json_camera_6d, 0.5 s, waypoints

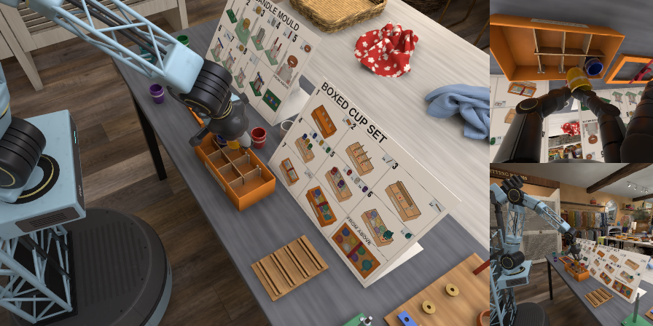R -19 -77 968, 20 24 95, -61 -73 31, 0, tips 0 -11 174, 30 126 155, 0 10 177, -30 126 155. Base. Camera 863, 0 -61 -80
{"arm": {"position": [-0.019, -0.077, 0.968], "rotation": [-0.768, 0.641, -0.002, -0.609, -0.729, 0.313], "gripper": 0.000, "thumb": [0.000, -0.011, 0.174], "index": [0.030, 0.126, 0.155], "middle": [0.000, 0.010, 0.177], "ring": [-0.030, 0.126, 0.155]}, "base": [0.000, 0.000, 0.000]}

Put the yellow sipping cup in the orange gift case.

{"arm": {"position": [-0.020, -0.062, 0.997], "rotation": [-0.769, 0.639, 0.004, -0.608, -0.734, 0.302], "gripper": 0.000, "thumb": [0.000, -0.001, 0.170], "index": [0.030, 0.127, 0.156], "middle": [0.000, -0.003, 0.171], "ring": [-0.030, 0.126, 0.156]}, "base": [0.000, 0.000, 0.000]}
